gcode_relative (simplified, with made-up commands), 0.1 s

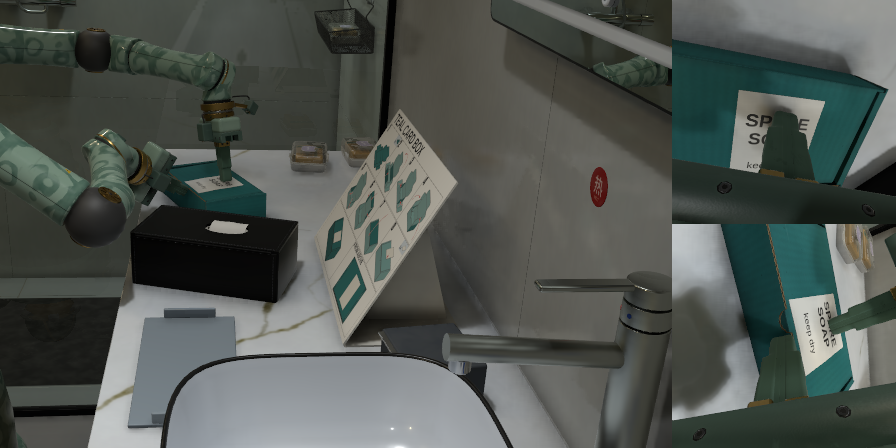R 532 7 59, 72 45 -53, 55 10 83, 0. L 632 30 73, 7 -21 -98, 17 -96 22, 0. Base. Camera 213 -1658 658, 34 86 -37, 94 -35 5

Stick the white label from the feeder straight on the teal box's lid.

G4 P0
